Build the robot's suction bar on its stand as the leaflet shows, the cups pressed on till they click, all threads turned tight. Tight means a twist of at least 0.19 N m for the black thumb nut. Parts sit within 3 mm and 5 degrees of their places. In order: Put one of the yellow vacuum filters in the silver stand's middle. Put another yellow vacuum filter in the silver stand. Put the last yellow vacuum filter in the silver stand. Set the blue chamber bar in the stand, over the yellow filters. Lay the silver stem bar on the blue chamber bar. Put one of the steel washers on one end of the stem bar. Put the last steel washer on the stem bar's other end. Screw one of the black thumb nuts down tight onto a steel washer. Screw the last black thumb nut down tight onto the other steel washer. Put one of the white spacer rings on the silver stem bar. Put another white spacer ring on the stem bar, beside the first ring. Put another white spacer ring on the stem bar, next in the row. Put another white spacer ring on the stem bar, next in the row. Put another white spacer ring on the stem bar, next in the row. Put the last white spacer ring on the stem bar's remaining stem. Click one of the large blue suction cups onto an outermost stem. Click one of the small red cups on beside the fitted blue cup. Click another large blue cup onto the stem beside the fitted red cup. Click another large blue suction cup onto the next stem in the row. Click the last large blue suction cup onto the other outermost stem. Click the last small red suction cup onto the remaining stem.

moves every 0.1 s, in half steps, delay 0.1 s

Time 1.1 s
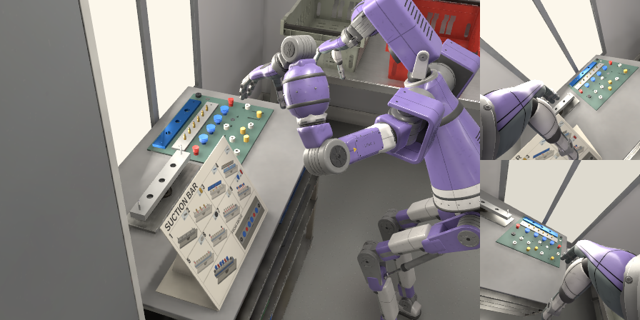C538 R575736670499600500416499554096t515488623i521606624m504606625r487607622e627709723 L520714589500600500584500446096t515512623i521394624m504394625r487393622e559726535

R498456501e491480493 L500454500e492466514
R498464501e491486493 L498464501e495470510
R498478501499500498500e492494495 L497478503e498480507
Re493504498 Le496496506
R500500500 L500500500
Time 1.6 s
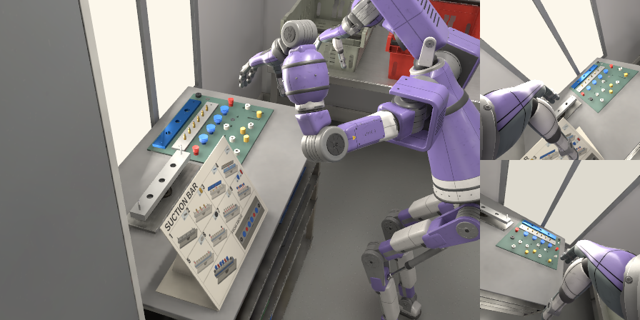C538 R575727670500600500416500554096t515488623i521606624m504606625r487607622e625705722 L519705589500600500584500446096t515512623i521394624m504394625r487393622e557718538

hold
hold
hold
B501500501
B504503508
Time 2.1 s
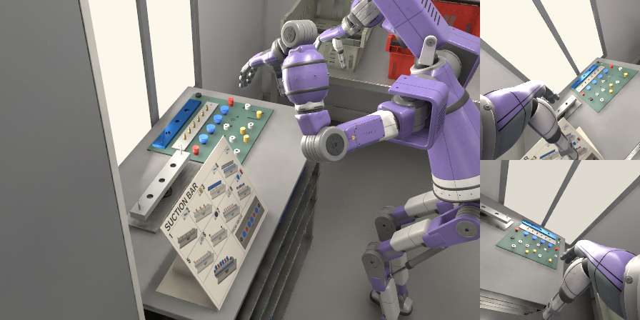C538 R575727670500600500416500554096t515488623i521606624m504606625r487607622e624706722 L519705589500600500584500446096t515512623i521394624m504394625r487393622e557718538

B510508520
B516514535
B522519547
B527523557
B531526565
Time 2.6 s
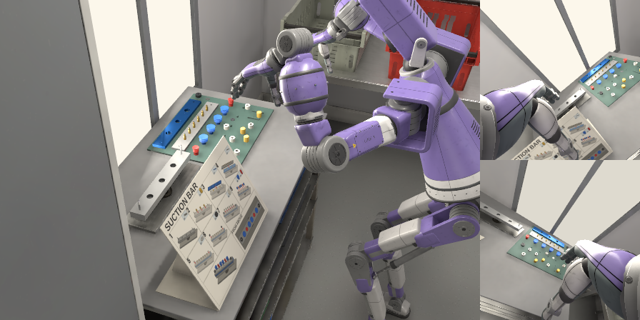C538 R559727658500600500410500544096t515488623i521606624m504606625r487607622e606706716 L513705571500600500590500456096t515512623i521394624m504394625r487393622e556718527

B533529571
B534530574
B535531577
B534531575
B532528568
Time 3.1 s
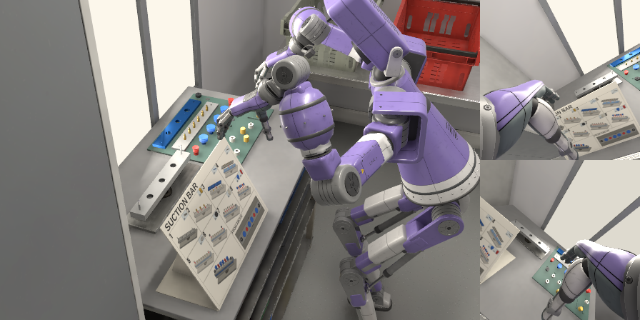C538 R527727623500600500402500518096t515488623i521606624m504606625r487607622e558706693 L506705527500600500598500482096t515512623i521394624m504394625r487393622e560718497

B528524560
B524520552
B519516541
B513511527
L502498502 B506506514
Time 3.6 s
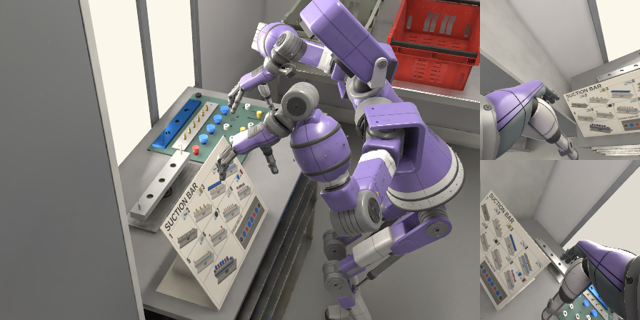C538 R510728593500600500400500499096t515488623i521606624m504606625r487607622e525705665 L508705495500600500600500501096t515512623i521394624m504394625r487393622e568718474

hold
hold
hold
hold
hold
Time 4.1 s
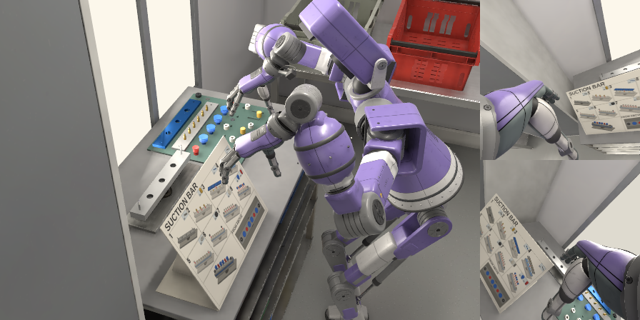C538 R510727591500600500400500497096t515488623i521606624m504606625r487607622e522705661 L509705493500600500600500503096t515512623i521394624m504394625r487393622e569718472

hold
hold
hold
Ri499500500m500490500r500497501
Ri497500500m500466493r500476499
Ri495500500m501445471r501442481
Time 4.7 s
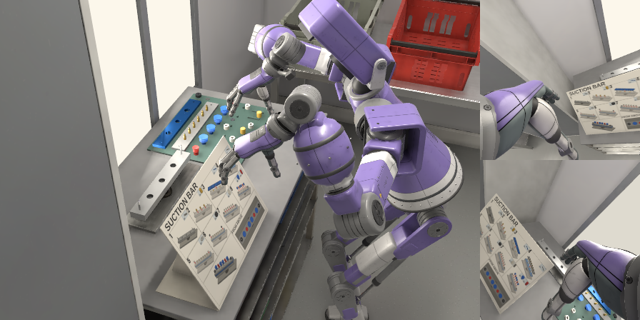C538 R510727591500600500400500497096t515488623i521606624m504600625r487604622e521706661 L509705493500600500600500503096t515512623i521394624m504394625r487393622e569718472

Ri495500500m502452457r502441455
Rm502474462r503463450
Rm501493480
Rm501497492
Rm500500495r500500495
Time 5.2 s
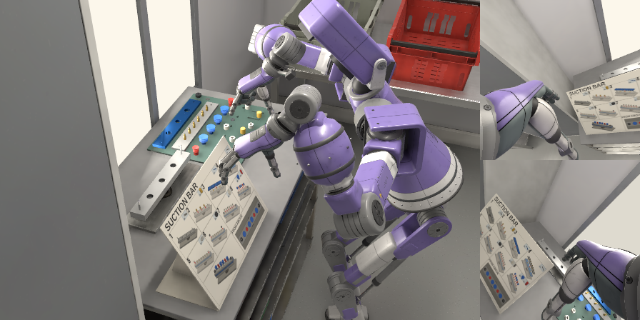C538 R510727591500600500400500497072t515488623i515605624m506544579r490539571e521706661 L509705493500600500600500503096t515512623i521394624m504394625r487393622e569718472

Rr500501496
hold
Rt500501500i500496501
R497506514500502500500t500506502i500488502e507494514
R490512533500506500500t500512501i500483497e516488537
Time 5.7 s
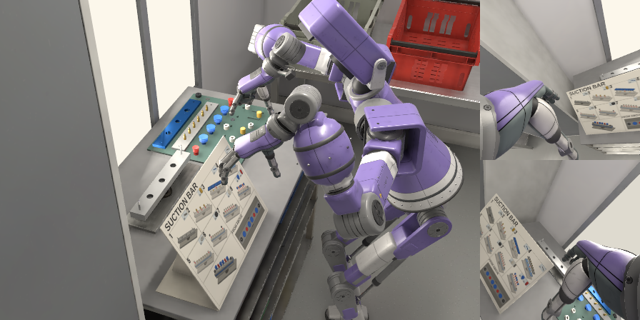C538 R510728591500600500400500497070t515489623i515603624m506544575r490540566e521706661 L509705493500600500600500503096t515512623i521394624m504394625r487393622e569718472

R482520557500512500500t500514500i500486494e527484564
R476528579500516500500t500511498i500489488e542478587
R473534592500520500500t500509493i501489486e551484593
R472536598500522500500t500511486i501489489e550508591
R469536600500520500500t500510485i501491495e548528582
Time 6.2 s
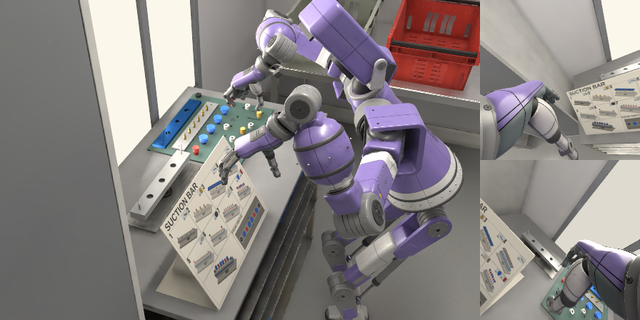C538 R504735610500600500401500511038t516507620i516578610m506544575r490540566e530702679 L509705493500600500600500503096t515512623i521394624m504394625r487393622e569718472

R469538600500520500500t501511489i501498499e550532574
R471540600500522500500t500503498i500499499
R475540603500522500500t500506499i501492497m500500498r500500498
R480538604502522500500t500503499i500498500m500499500r500499500
R489538604502522500500t501501498r500500501
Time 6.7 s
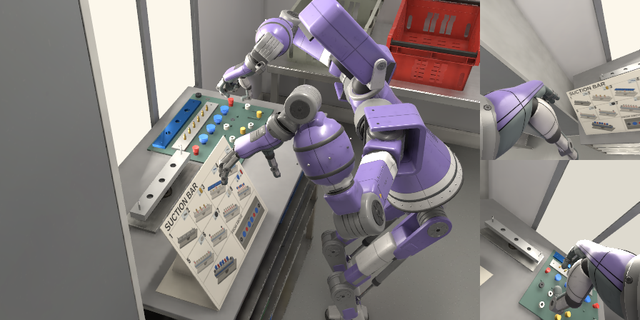C538 R497745637500600499405500530022t516520608i517569606m506544573r490540565e544710699 L509705493500600500600500503096t515512623i521394624m504394625r487393622e569718472

R499540605500518500500t501501499m500500501r500500501
R505542604500512500500t500505498i501495498m500500498r500501499
R514540602502508500500t500502500i500501500m500501500r500501500
R524540605r500500501
R533540601m500500501r500500501
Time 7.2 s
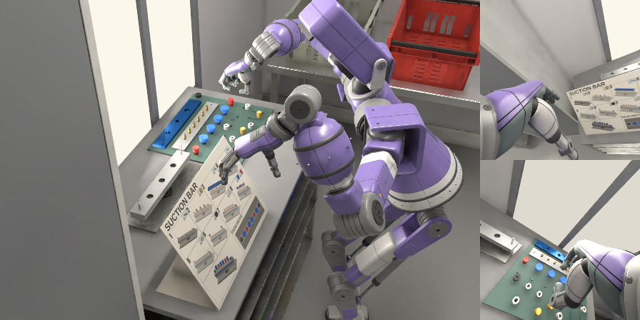C538 R498756665500600500409500542018t517524606i517569607m506544574r490541566e564718712 L509705493500600500600500503096t515512623i521394624m504394625r487393622e569718472

R540538598
R544538595
R549538594
R549538594e609504502
R547538592e598510495
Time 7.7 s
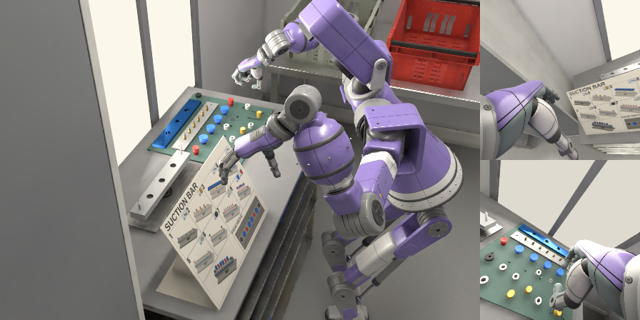C538 R509766691500600500409500542020t517523607i517572607m506544574r490541566e595720719 L509705493500600500600500503096t515512623i521394624m504394625r487393622e569718472

R546548590e589504489
R540560580e569498488
R534578564e546500491
R523594549
R512598526
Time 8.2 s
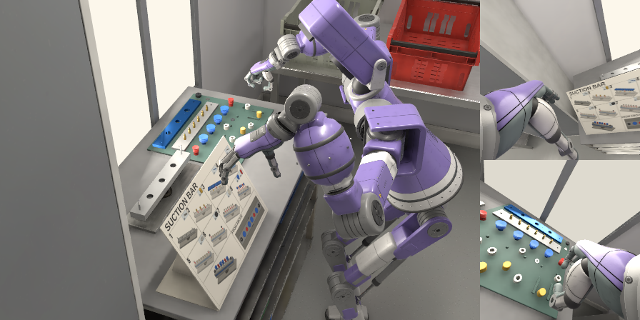C538 R520783712500600500409500542020t517523607i517572607m506544574r490541566e615721717 L509705493500600500600500503096t515512623i521394624m504394625r487393622e569718472

R506596510
R502574500
R500548500
R500528500
R500516500
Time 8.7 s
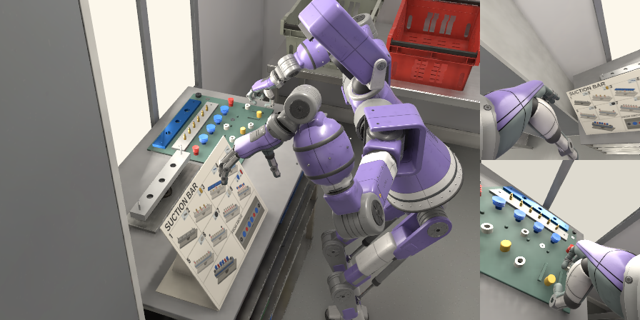C538 R521802714500600500409500542020t517523607i517572607m506544574r490541566e611722717 L509705493500600500600500503096t515512623i521394624m504394625r487393622e569718472

R500506500
R500502500
hold
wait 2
R495514497
R491528494t500503500i500497500
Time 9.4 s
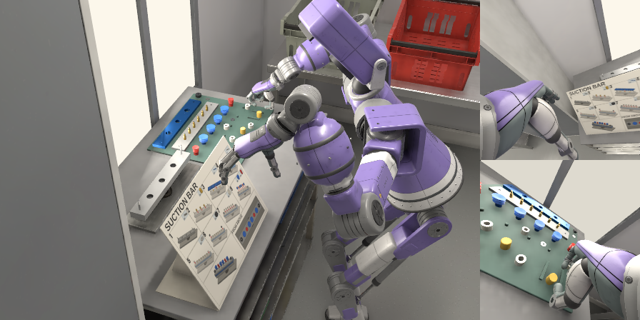C538 R521804714500600500409500542020t517523607i517572607m506544574r490541566e610722718 L509705493500600500600500503096t515512623i521394624m504394625r487393622e569718472

R493534496t501505500i501495500
R498530500
R500516500i500495500
Ri500495501
R500500500t500501500
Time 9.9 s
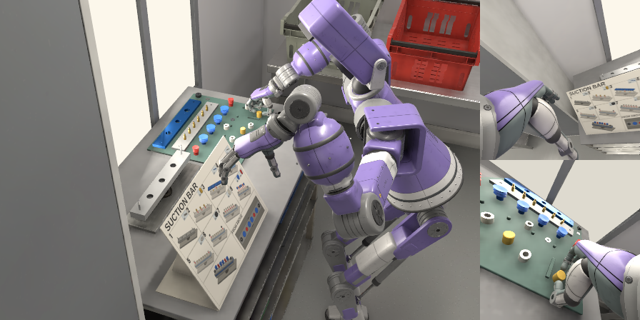C538 R520811713500600500409500542013t518527607i518566607m506544574r490541566e605723718 L509705493500600500600500503096t515512623i521394624m504394625r487393622e569718472

Rt500502500i501495500
Rt500504500i501494500
Rt500504500i501494500
Rt500501499i500498499r500500499
Rt500503497i500496496m500500498r500500498
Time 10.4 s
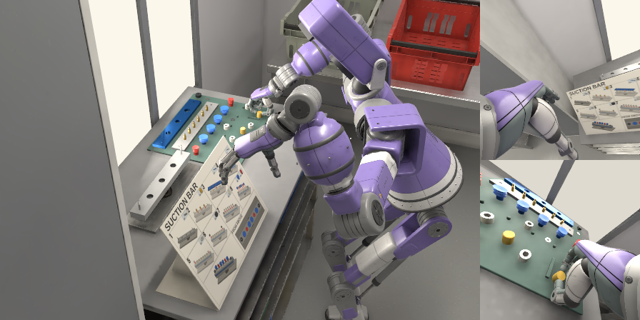C538 R520811713500600500409500542007t517530607i518561609m506543574r490541566e605723718 L509705493500600500600500503096t515512623i521394624m504394625r487393622e569718472

Rt501506496i501494495m500500497r500500497
Rt500505497m500500497r500500497
R500496500t500505499i501492497m500500497r500500497e506504501
R500480500m500500497r500500497e515502499
R500460500500498500500m500500497r500500497e524500496
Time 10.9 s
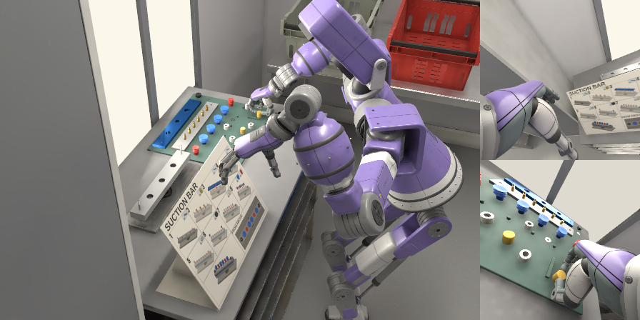C538 R520810713500600500409500542006t518531606i518561608m506544571r490541563e605723718 L509705493500600500600500503096t515512623i521394624m504394625r487393622e569718472

R497434495
R491418487500496500500m500500497r500501497
R477416468500494500500
R463430448500492500500m500500497r500501497
R449452430498492500500
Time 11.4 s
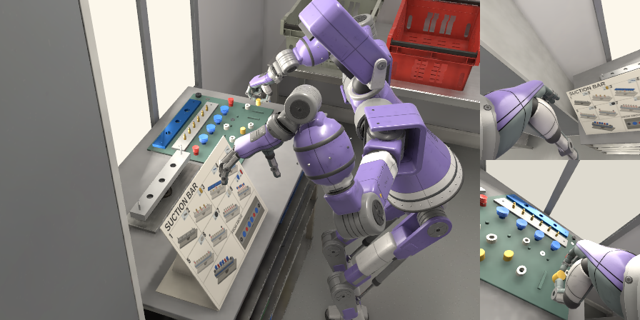C538 R518793710500600500408500539006t518531607i518561609m506544566r490542558e610722718 L509705493500600500600500503096t515512623i521394624m504394625r487393622e569718472

R440474419499492498500m500501498r500501498
R437490414500492498500
R435496412500492500500
R436496410500492502500
R438496410500494502500
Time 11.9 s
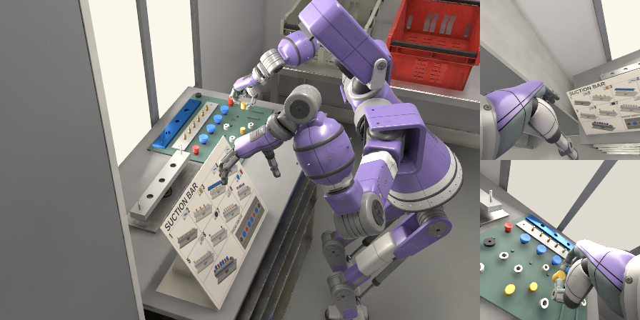C538 R502786689500600500405500532007t518531607i518561609m506545563r490543556e590723719 L509705493500600500600500503096t515512623i521394624m504394625r487393622e569718472

R438494410500494500500
R437494412500492500500e399500469
R437494414500492500500e400492461
R437494412500492502500
R438494410500492502500
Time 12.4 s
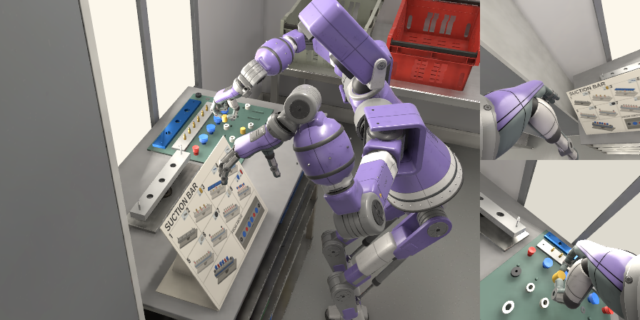C538 R485785665501600500403501526007t518531607i518561609m506545563r490543555e562723712 L509705493500600500600500503096t515512623i521394624m504394625r487393622e569718472

R438496410500492500500
R437496412500492500500
R439494415500492502500
R437494412500492502500e429496427
R438494410500494502500e431494419
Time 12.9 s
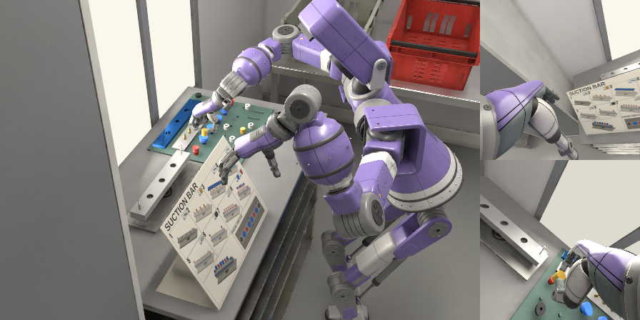C538 R469783642500600500402500519007t518531607i518561609m506545563r490543555e540724696 L509705493500600500600500503096t515512623i521394624m504394625r487393622e569718472

R437494412500494502500e442498420
R439496415500492500500e447502415
R437494414500492502500
R438496410500492502500
R438498410501492502500i502492495m500501499
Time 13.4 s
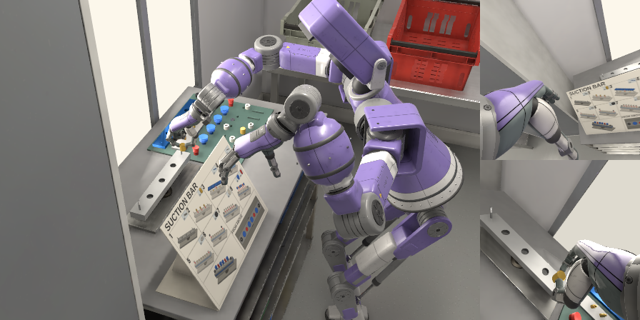C538 R452782618501600500401501512007t518531607i518561609m506545563r490543555e524723673 L509705493500600500600500503096t515512623i521394624m504394625r487393622e569718472

R439508415500492502500
R450532434
R466552455500498502500
R483550477
R493536494e498514481
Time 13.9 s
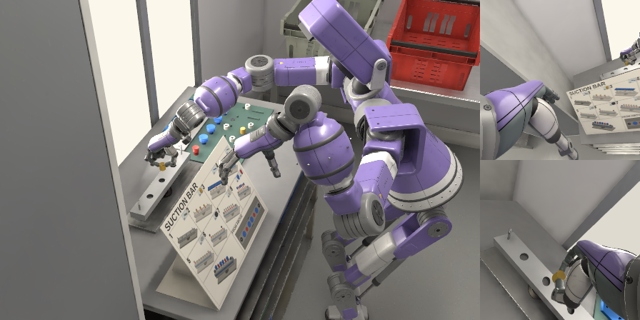C538 R438788598501600500400501507007t518531607i518561609m506546563r490543555e518729648 L509705493500600500600500503096t515512623i521394624m504394625r487393622e569718472

R498524501
R498512501
hold
R500502500
hold
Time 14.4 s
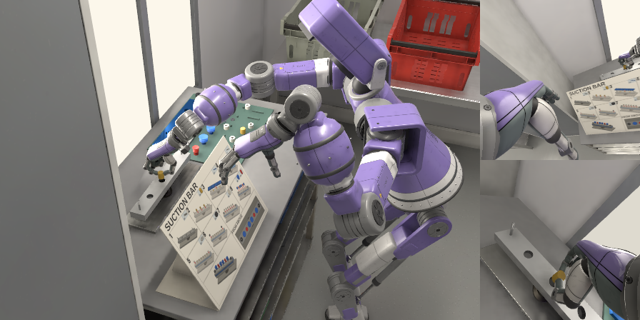C538 R437794597500600500400500507007t518531607i518561609m506546563r490543555e518731645 L509705493500600500600500503096t515512623i521394624m504394625r487393622e569718472

hold
R500500502
hold
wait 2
R500506500
R501512502
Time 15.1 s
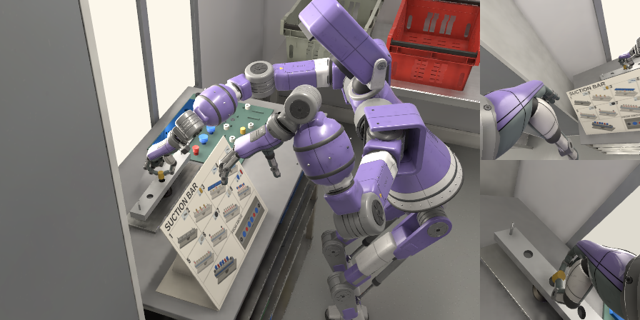C538 R437794598500600500400500507007t518531607i518561609m506546563r490543555e518732645 L509705493500600500600500503096t515512623i521394624m504394625r487393622e569718472

R501518502
R500518502
R500518500
R500516500
R500510500
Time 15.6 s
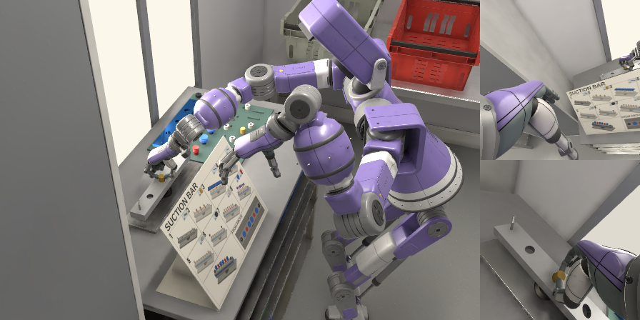C538 R437798598500600500400500507007t518531607i518561609m506546563r490543555e518734645 L509705493500600500600500503096t515512623i521394624m504394625r487393622e569718472

hold
hold
R500502500t501503499i501494497
R500504500t500501500i500498499
Rt500499500i500501500
Rt500498500i500501500
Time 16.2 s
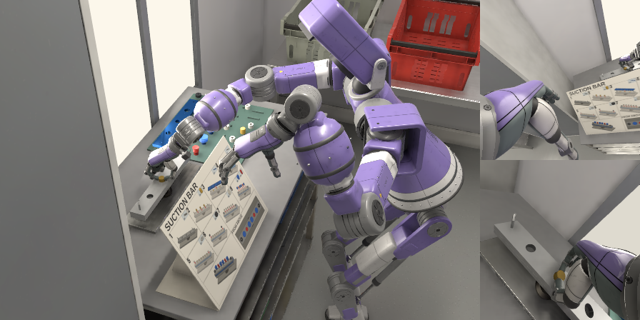C538 R437799598500600500400500507007t518531607i518561609m506546563r490543555e518735644 L509705493500600500600500503096t515512623i521394624m504394625r487393622e569718472

Rt500498500i500502500
R500498502t500497500i500502499
R500480502t499494501i499507499m500499502r500499502
R501458502t499494499i499508499m500498506r500499505
R510434511500504500500t499497500i499505500m500498507r500499505
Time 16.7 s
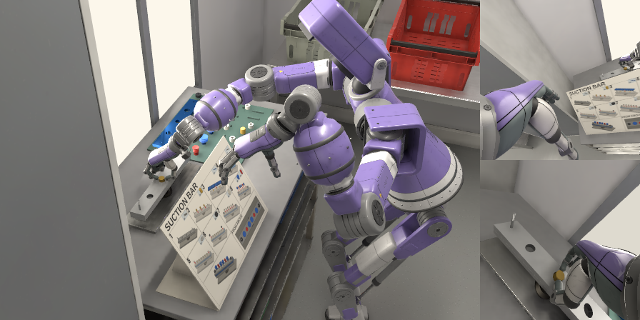C538 R437798598500600500400500507014t518526607i518565608m506545563r490542556e518734645 L509705493500600500600500503096t515512623i521394624m504394625r487393622e569718472

R519422523500506500500m500499507r500499506e501450548
R538430548500506500500t499499500i499501500m500500506r500499505
R555452571500508498500r500499504
R564480584500508498500
R567496587500508498500r500500502
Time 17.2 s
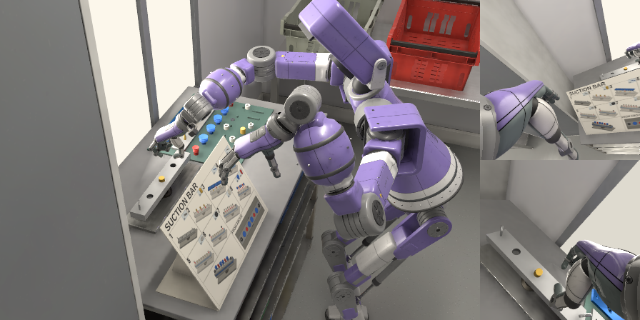C538 R445781608499600500401499512020t516522607i517571608m506543573r490540564e520724661 L509705493500600500600500503096t515512623i521394624m504394625r487393622e569718472

R569504589500508498500r500500501e544492597
R567506587500506498500e550492591
R567508589500506498500e555496586
R568510591500508498500e562500583
R567508587499508498500e564500574
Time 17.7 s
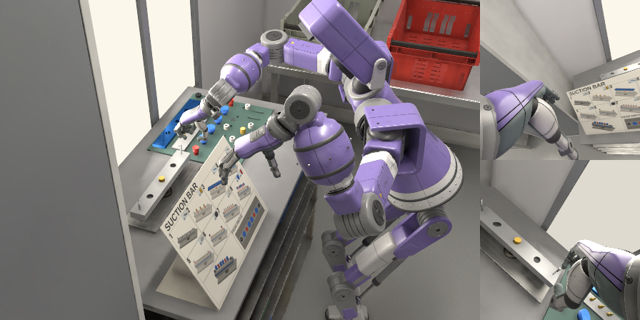C538 R463782631499600500402499519020t516522607i517571608m506543574r490540566e532722687 L509705493500600500600500503096t515512623i521394624m504394625r487393622e569718472

R569508587499508496500
R571508590500508498500
R569508589500508498500
R567508589500508498500
R567506589500508498500
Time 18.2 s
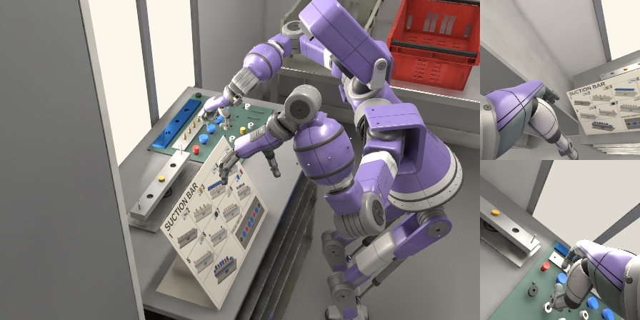C538 R481783654499600500403500526020t516522607i517571608m506543574r490540566e553723706 L509705493500600500600500503096t515512623i521394624m504394625r487393622e569718472

R567508587500506498500
R567512587500506498500
R562526581500506500500
R556544574500506500500
R540564553
